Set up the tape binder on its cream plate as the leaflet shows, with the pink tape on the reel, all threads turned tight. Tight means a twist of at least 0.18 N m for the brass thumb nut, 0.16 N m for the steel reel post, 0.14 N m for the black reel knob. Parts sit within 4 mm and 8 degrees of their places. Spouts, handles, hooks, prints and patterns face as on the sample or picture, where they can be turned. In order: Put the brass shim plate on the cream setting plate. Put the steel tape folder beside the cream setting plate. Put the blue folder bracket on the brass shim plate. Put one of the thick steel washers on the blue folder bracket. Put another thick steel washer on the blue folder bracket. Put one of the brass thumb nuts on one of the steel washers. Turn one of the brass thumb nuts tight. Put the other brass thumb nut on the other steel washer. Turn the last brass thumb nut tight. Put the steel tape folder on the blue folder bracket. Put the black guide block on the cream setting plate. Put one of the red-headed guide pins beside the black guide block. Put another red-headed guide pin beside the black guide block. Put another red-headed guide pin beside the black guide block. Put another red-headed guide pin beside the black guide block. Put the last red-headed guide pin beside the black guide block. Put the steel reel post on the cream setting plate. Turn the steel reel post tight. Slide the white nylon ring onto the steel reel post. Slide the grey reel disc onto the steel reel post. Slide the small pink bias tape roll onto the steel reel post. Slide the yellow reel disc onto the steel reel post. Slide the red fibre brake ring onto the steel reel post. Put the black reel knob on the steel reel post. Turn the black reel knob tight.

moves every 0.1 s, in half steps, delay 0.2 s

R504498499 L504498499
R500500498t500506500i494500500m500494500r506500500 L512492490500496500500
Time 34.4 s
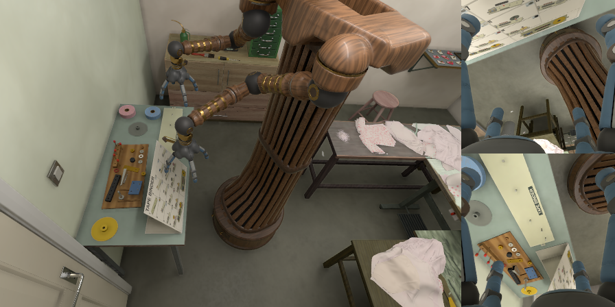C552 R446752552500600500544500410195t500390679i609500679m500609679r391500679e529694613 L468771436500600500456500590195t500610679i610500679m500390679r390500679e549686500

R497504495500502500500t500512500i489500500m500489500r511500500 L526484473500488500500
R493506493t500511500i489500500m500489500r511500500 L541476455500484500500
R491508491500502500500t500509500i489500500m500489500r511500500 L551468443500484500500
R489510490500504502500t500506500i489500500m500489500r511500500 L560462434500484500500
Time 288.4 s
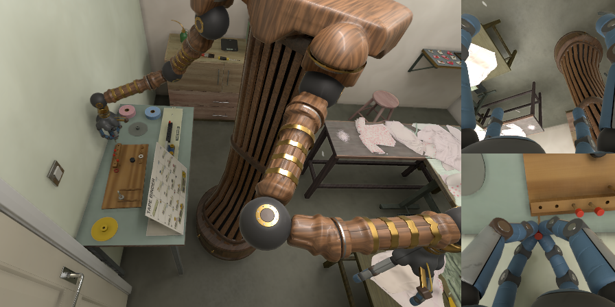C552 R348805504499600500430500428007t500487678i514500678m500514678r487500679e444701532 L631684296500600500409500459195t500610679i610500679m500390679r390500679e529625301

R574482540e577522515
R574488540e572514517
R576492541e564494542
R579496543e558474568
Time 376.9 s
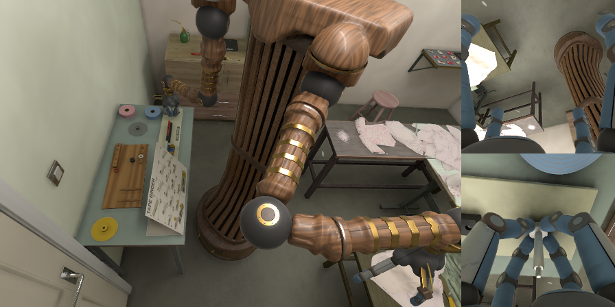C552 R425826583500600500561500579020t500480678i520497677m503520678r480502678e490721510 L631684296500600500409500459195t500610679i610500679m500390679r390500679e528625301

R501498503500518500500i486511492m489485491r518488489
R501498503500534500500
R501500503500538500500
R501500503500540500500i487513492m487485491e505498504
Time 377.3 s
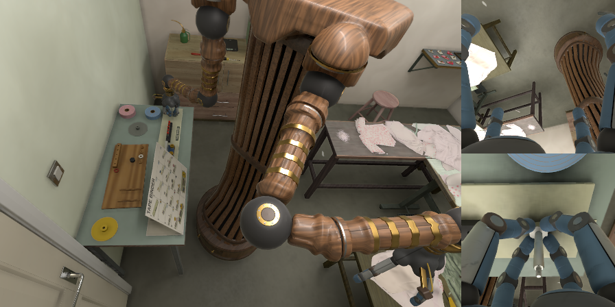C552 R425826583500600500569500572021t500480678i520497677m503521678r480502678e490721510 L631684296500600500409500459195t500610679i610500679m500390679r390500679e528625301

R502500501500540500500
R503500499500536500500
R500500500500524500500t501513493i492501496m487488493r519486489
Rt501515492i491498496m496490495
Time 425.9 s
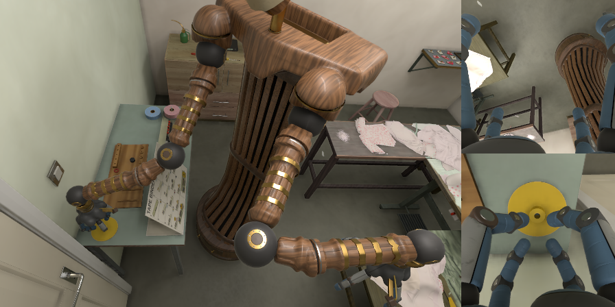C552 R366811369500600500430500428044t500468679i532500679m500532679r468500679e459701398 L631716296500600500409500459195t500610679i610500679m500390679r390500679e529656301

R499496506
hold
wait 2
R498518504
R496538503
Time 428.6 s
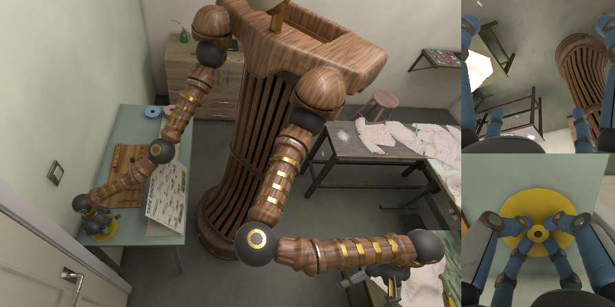C552 R365829369500600500430500428027t500477679i523500679m500523679r476500679e448707407 L631716296500600500409500459195t500610679i610500679m500390679r390500679e529656301

hold
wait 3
R503496504
hold
hold
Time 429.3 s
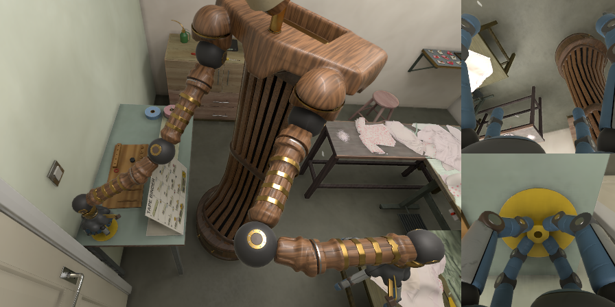C552 R365829369500600500430500428026t500477678i523500679m500523678r477500678e448707407 L631716296500600500409500459195t500610679i610500679m500390679r390500679e529656301

hold
R501478503
R502458505
R505442518
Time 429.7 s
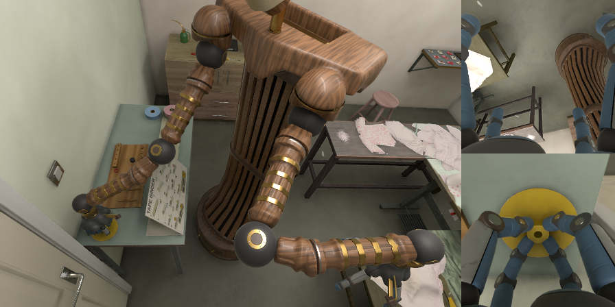C552 R365829369500600500430500428026t500477678i523500679m500523678r477500678e449707407 L631716296500600500409500459195t500610679i610500679m500390679r390500679e529656301

R509436537
R512438562e546488473
R514446585e544492479
R516460599e537502489
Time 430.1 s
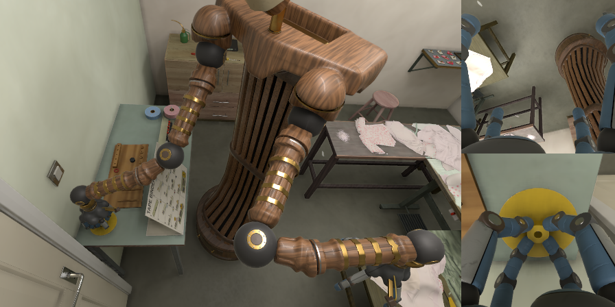C552 R366816374500600500430500428026t500477678i523500679m500523678r477500678e458705401 L631716296500600500409500459195t500610679i610500679m500390679r390500679e529656301

R516474605e528510498
R517484608e520516505
R518490609e516518508
R519492607e511518510
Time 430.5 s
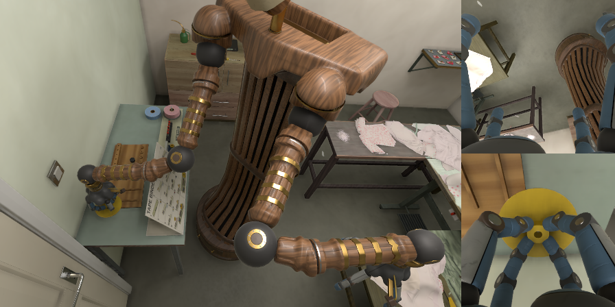C552 R370807395499600499430499428026t500477678i523500679m500523678r477500678e469705397 L631716296500600500409500459195t500610679i610500679m500390679r390500679e529656301

R519492607e505520513
R517494606m499486493r515499493e501520516
R517494606e498522517
R517494606e496522518
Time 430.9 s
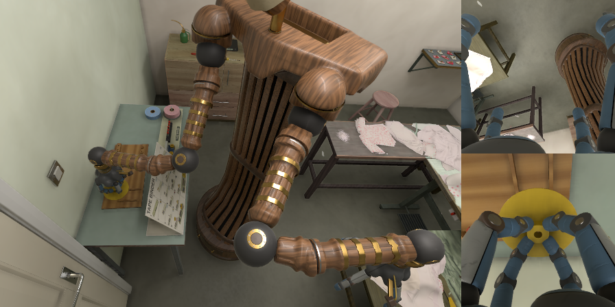C552 R373806416500600500430500428026t500477678i523500679m500523678r477500678e473709399 L631716296500600500409500459195t500610679i610500679m500390679r390500679e529656301

R519494607e492522521
R520494605e490522522
R521494608e488524525
R520494605e484526528
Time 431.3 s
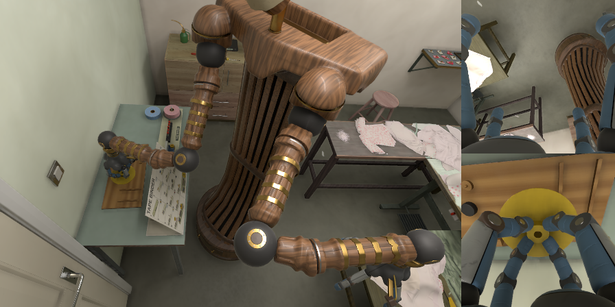C552 R378804442500600500431500428026t500477678i523500679m500523678r477500679e473714403 L631716296500600500409500459195t500610679i610500679m500390679r390500679e529656301

R522494606e482526529
R523494604e481526531
R525494605e479526534
R525494603e480526537
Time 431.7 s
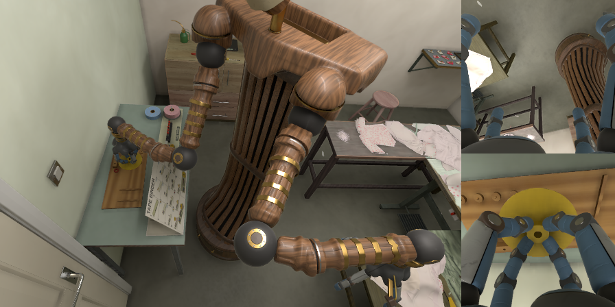C552 R383803465500600500430500428026t500477678i523500679m500523678r477500679e470719409 L631716296500600500409500459195t500610679i610500679m500390679r390500679e529656301

R525494603e478528541
R527494604e477528542
R529494605e477530547
R530494603e478530549
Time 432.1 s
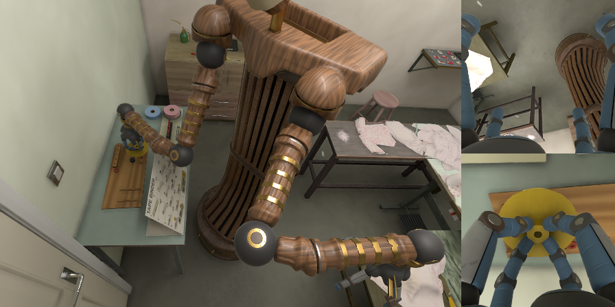C552 R388802484500600500431500428026t500477678i523500679m500523678r477500679e466726417 L631716296500600500409500459195t500610679i610500679m500390679r390500679e529656301

R531494602e479530552
R533494602e479528557
R533494602e480528559
R535494602e483528563
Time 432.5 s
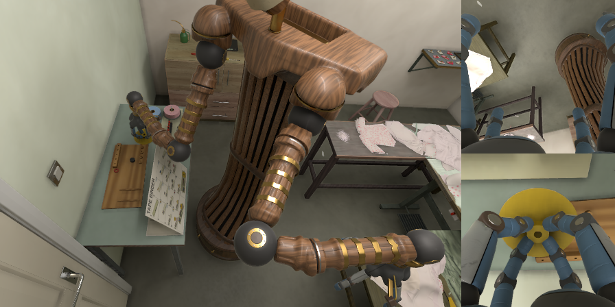C552 R394801507500600500430500428026t500477678i523500679m500523678r477500679e461732428 L631716296500600500409500459195t500610679i610500679m500390679r390500679e529656301

R538494601e486528566
R538494601e489528568
R539494599e492526572
R541494598e496524573
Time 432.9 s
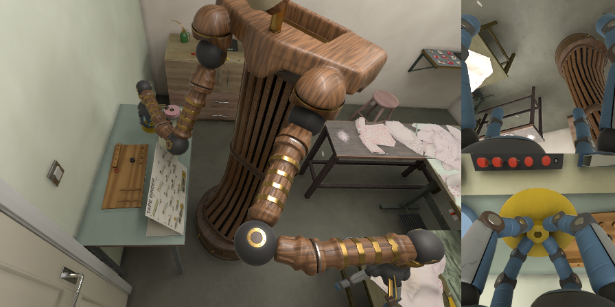C552 R403799532500600500430500428026t500477678i523500679m500523678r477500679e457739443 L631716296500600500409500459195t500610679i610500679m500390679r390500679e529656301

R541494600e498524577
R541494600e501522580
R540496597e504518580
R536498586e513516573
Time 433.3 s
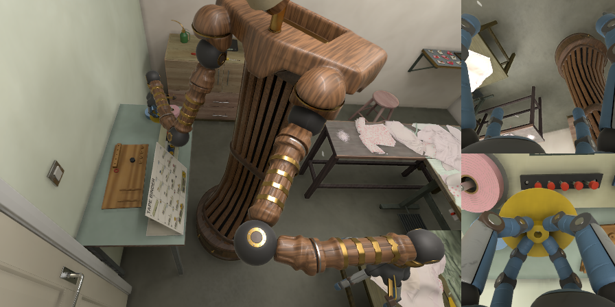C552 R412798554501600500430500428026t500477678i523500678m500523678r477500679e456745460 L631716296500600500409500459195t500610679i610500679m500390679r390500679e529656301

R532500576502500501500e519514567
R529500569e509508555
R526506566i485499493m501486493e493502546
R523512558e488498534
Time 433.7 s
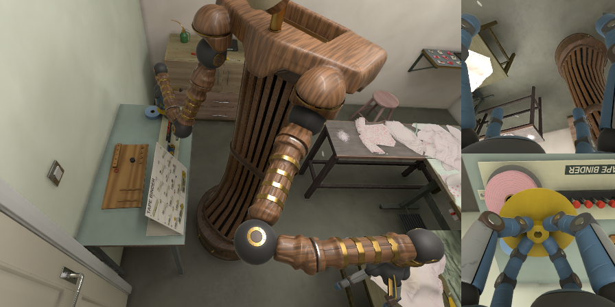C552 R420797572501600500431501428026t500477678i523500678m500523678r477500679e459749478 L631716296500600500409500459195t500610679i610500679m500390679r390500679e529656301

R517518539
R507520521
R502512510
hold
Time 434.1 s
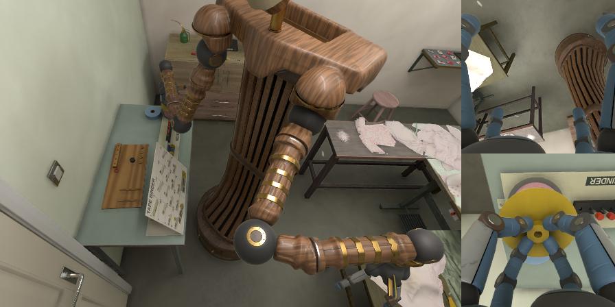C552 R424801582501600500431500428026t500477678i523500679m501523678r477500679e457749486 L631716296500600500409500459195t500610679i610500679m500390679r390500679e528656301

R502498501
hold
hold
hold
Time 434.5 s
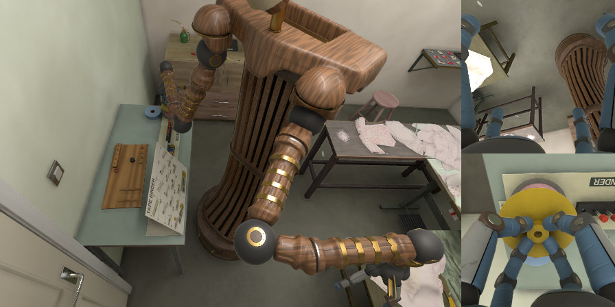C552 R424802583500600500431501428026t500477678i523500679m501523678r477500679e457749486 L631716296500600500409500459195t500610679i610500679m500390679r390500679e528656301

hold
R500502500
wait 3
R504502502
R505506503497500501500m499486492r515498492
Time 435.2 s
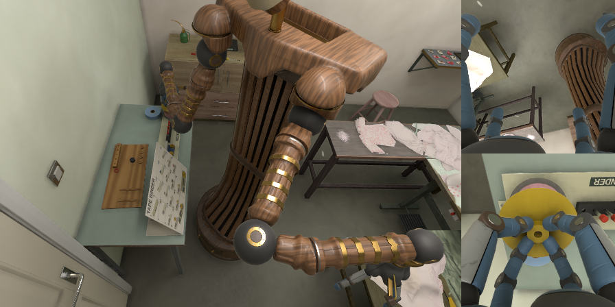C552 R424802583500600501430501428026t500477678i523500679m501523678r477500679e457749486 L631716296500600500409500459195t500610679i610500679m500390679r390500679e528656301

R504508502
R502510501
R502512501
R502510501
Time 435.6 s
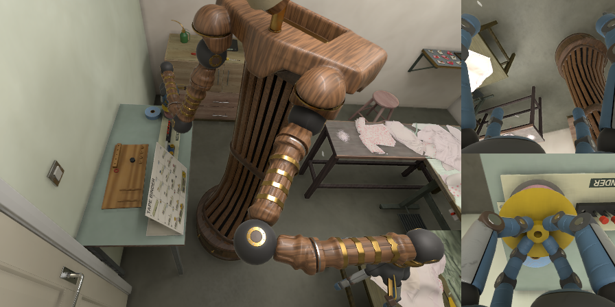C552 R424803583500600499431500428026t500477678i523500679m500523678r477500679e458749486 L631716296500600500409500459195t500610679i610500679m500390679r390500679e528656301

R500510500
R500510500
R501510503
R501510503
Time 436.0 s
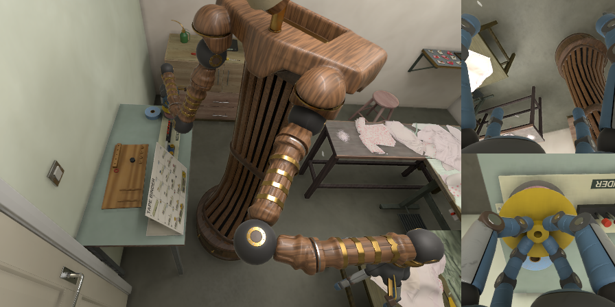C552 R425806582500600499431500428026t500477679i523500679m500523678r477500679e459749486 L631716296500600500409500459195t500610679i610500679m500390679r390500679e528656301

R501510503
R502512501
R502512501
R502510501
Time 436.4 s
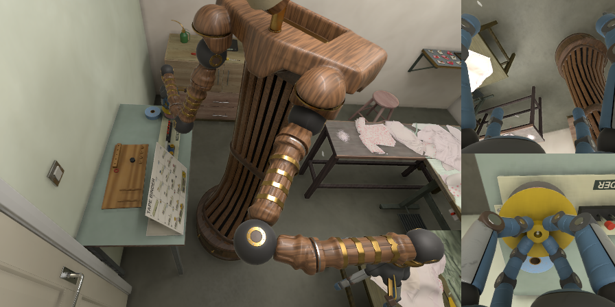C552 R425808583500600499431500428026t500477679i523500679m500523678r477499679e459749486 L631716296500600500409500459195t500610679i610500679m500390679r390500679e528656301

R502510501e498500495
R501510503i485500492m500487494r514499493
R501510503
R502510501
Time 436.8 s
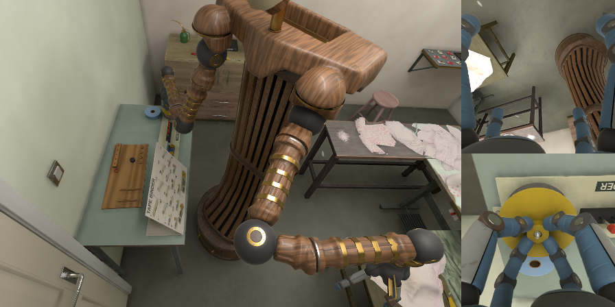C552 R425811583500600500430500428026t500477679i523500679m500523678r477499679e460750486 L631716296500600500409500459195t500610679i610500679m500390679r390500679e528656301

R502508501
hold
hold
hold
Rt500507497i490500495m500491496r510499496
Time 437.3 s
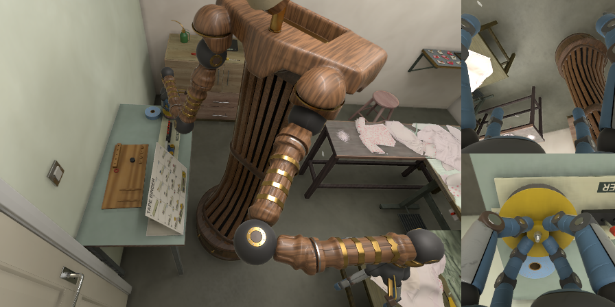C552 R425813583500600500431500428026t500477678i523500679m500523678r477500679e460750486 L631716296500600500409500459195t500610679i610500679m500390679r390500679e528656301

R499500502t500502499i498500499m500498499r502500499
Rt500499500i501500500m500501500r499500500
R502498501t500499500i501500500m500501500r499500500
Rt500498500i502500500m500502500r498500500
R502494501t500498499i502500499m500502499r498500499
R501474503t500495499i505500499m500504499r495500499
R498454499t500498500i503500500m500502500r498500500
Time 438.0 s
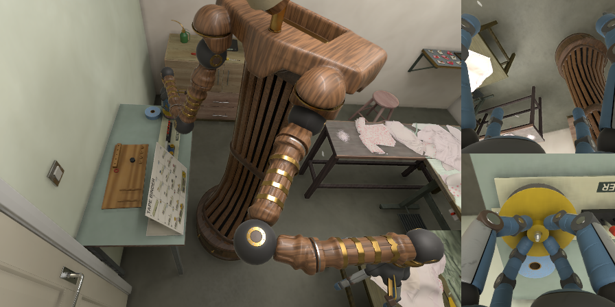C552 R425812583500600499430500428031t500474679i525500679m500525679r475500679e460750486 L631716296500600500409500459195t500610679i610500679m500390679r390500679e528657301

R492440480501504498500t500493501i507500501m500507501r493500501e488496483
R482436460503506499500t500489501i511500501m500511501r489500501e483494465
R472454444503508499500t500485500i516500500m500516500r484500500e468484442
R469478432502508496500m500513500e444472422
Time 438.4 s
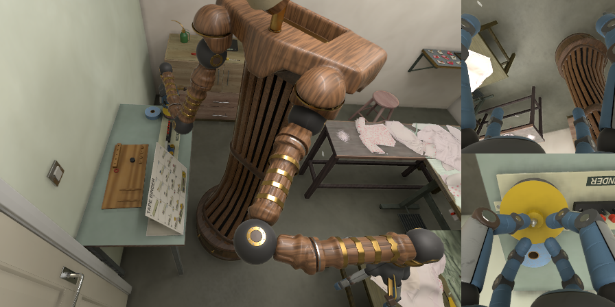C552 R423801580500600500429501429041t500469679i530500679m500530679r470500679e459749485 L631716297500600500409500459195t500610679i610500679m500390679r390500679e528656301

R462492422500508496500e443464410
R459500411500510496500t500498500e468468409
R457504406502510496500e487472412
R456506403502510496500e495474413
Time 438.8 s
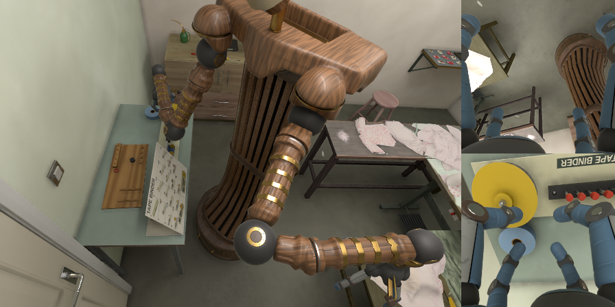C552 R415796564501600502425503434069t500456679i544500679m500544679r456500679e450744469 L631716296500600500409500459195t500610679i610500679m500390679r390500679e528656301

R455506405501510494500e497472419
R455506405501510494500e499468424
R455508405500510496500e502466428
R454508407502512496500e503466430
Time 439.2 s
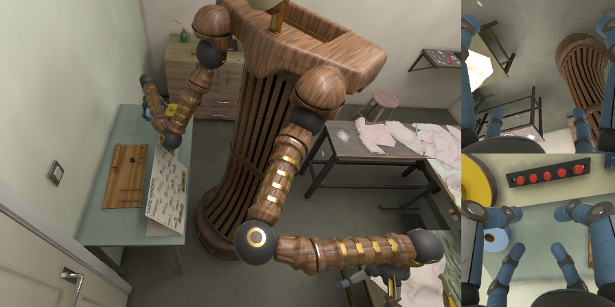C552 R407798545504600504420506440070t500456679i545500679m500545679r455500679e449738450 L631716296500600500409500459195t500610679i610500679m500390679r390500679e529656301

R454508407502512496500e503466435
R455508405502510496500e505466440
R454506407502510496500e504466446
R454506407499510497500e502466450
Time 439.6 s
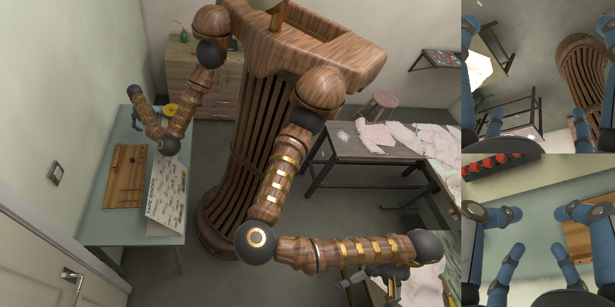C552 R396800521508600505415509448070t500456679i545500679m500545679r455500679e449731434 L631716296500600500409500459195t500610679i610500679m500390679r390500679e529656301

R454508407499510497500e499466455
R454508407502510496500e500466458
R454506407502510496500e499466462
R454506407501510498500e501478474
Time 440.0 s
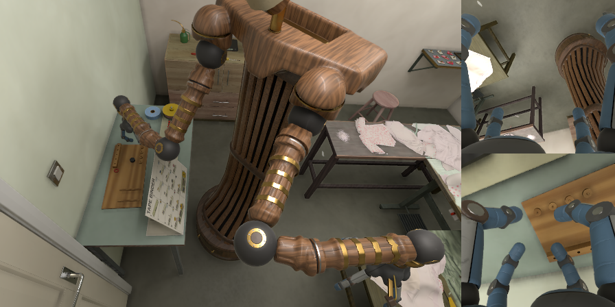C552 R387801502510599505412512454070t500456679i545500679m500545679r455500679e450723423 L631716296500600500409500459195t500610679i610500679m500390679r390500679e529656301

R454508407499510497500e501484480
R456510408500510496500e492478480
R458514413502510496500e486474482
R461518424501510498500e483476489
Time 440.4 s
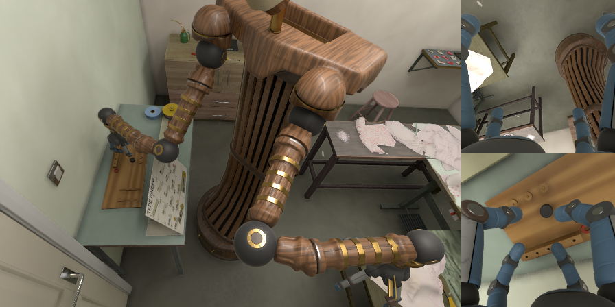C552 R375803478514599506409515463070t500456679i545500679m500545679r455500679e450718416 L631716296500600500409500459195t500610679i610500679m500390679r390500679e529656301

R471522441499510497500e481484498
R482526464499510497500e480492504
R490522484498508499500
R497510496
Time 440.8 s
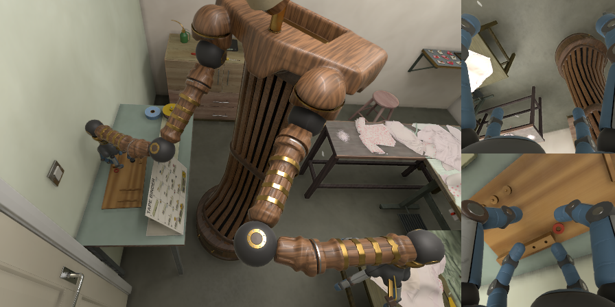C552 R368807462518598506406519470070t500456679i545500679m500545679r455500679e447713414 L631716296500600500409500459195t500610679i610500679m500390679r390500679e529656301

hold
R501500503500500500500
hold
hold
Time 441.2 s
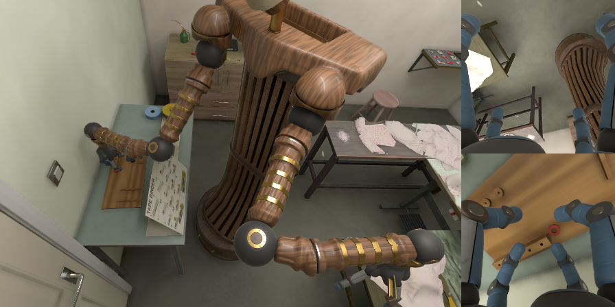C552 R367810460518598505406519473070t500456679i545500679m500545679r455500679e445713415 L631716296500600500409500459195t500610679i610500679m500390679r390500679e529656301

Re493490497
Re482472487
Re472458480
Re468452480
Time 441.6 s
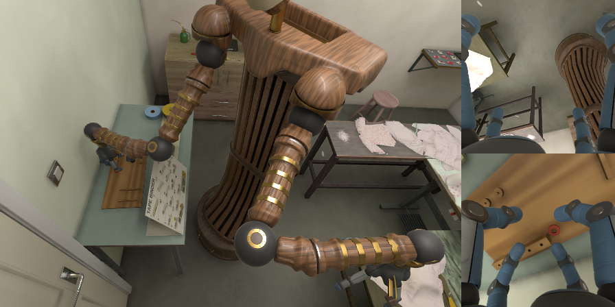C552 R367810460518598506406519473070t500456679i545500679m500545679r455500679e445712414 L631716296500600500409500459195t500610679i610500679m500390679r390500679e529656301

Re468452482
R501498503e469452487
Re468452489
Re466452492
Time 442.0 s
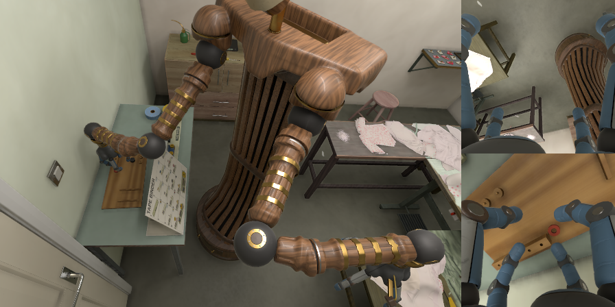C552 R367810460518598505406519473070t500456679i545500679m500545679r455500679e439702410 L631716296500600500409500459195t500610679i610500679m500390679r390500679e529656301

Re464452496
Re468456498
hold
hold
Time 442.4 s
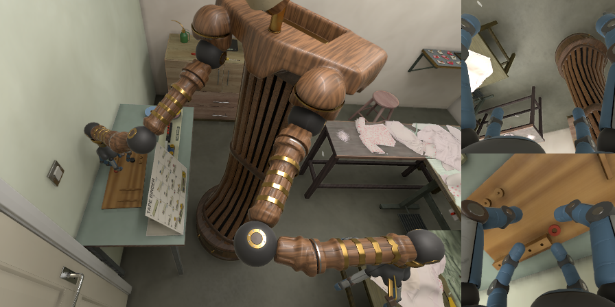C552 R367810460518598505406519473070t500456679i545500679m500545679r455500679e432691408 L631716296500600500409500459195t500610679i610500679m500390679r390500679e529656301

R500516504
R499534506e494518517
R498546508e491524522
R497550505e494530526
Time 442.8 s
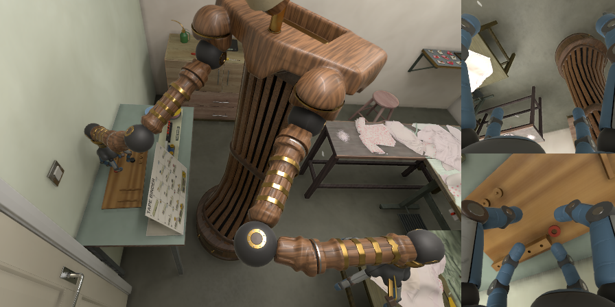C552 R367811460518598506406519473070t500456679i545500679m500545679r455500679e429689408 L631716296500600500409500459195t500610679i610500679m500390679r390500679e529656301

R500546504e498530523
R501536503e498522517
R503524504
R501512503
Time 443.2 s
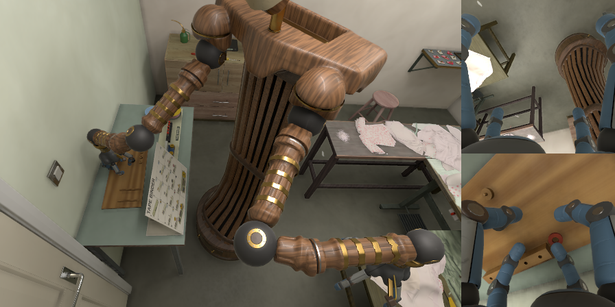C552 R367822461519598506406520473070t500456679i545500679m500545679r455500679e428695413 L631716296500600500409500459195t500610679i610500679m500390679r390500679e529656301

R503504499
R508502497
R513500495
R514500494
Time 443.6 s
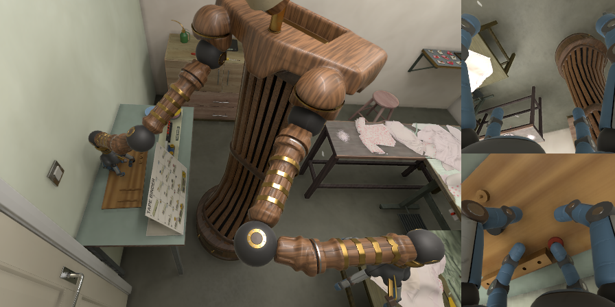C552 R367825461518598506406519473069t500456679i545500679m500544678r455500679e428697414 L631716296500600500409500459195t500610679i610500679m500390679r390500679e529656301

R512500493m500502501
R509498495
R504494500
R501490503
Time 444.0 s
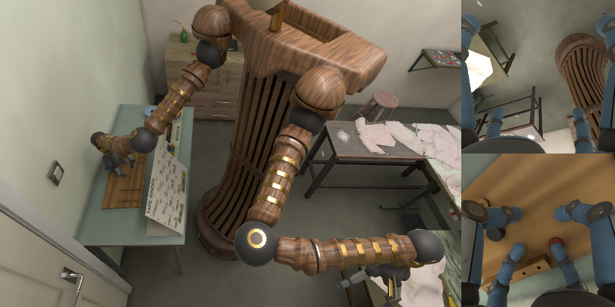C552 R370825459518598506406519473069t500456679i545500679m500544679r455500679e431697412 L631716296500600500409500459195t500610679i610500679m500390679r390500679e529656301

R498492504m500499500
hold
hold
hold
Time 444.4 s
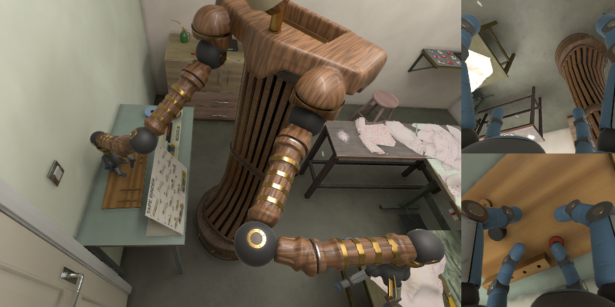C552 R370824459518598506406519473070t500455679i545500679m500545679r455500679e431696411 L631716296500600500409500459195t500610679i610500679m500390679r390500679e529656301

R501492503500502500500
R501484503499504502500t500503500i498500500m500496500r503500500
R499478502498508504500t500508500i492500500m500491500r508500500e495482491
R501476503499514506500t500512500i488500500m500487500r512500500e494478488
R498474504499518506500t500512500i488500500m500487500r512500500
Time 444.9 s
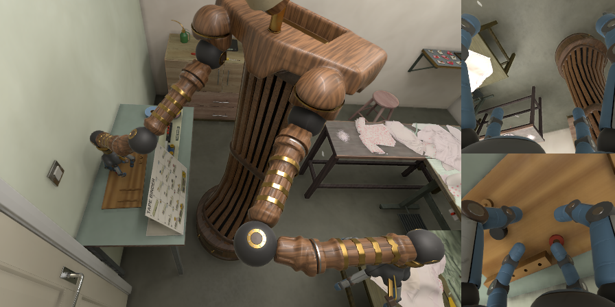C552 R370822459518598505405518474068t500456679i545500679m500544679r456500679e431695410 L631716296500600500409500459195t500610679i610500679m500390679r390500679e529656301

R496472503499518506500t500512500i488500500m500487499r512500500
R493472501499518506500t500512500i488500500m500487499r512500500
R489474499499518506500t500505500i489500500m500494500r511500500
R487478498499516506500t500505500i494500500m500495500r506500500
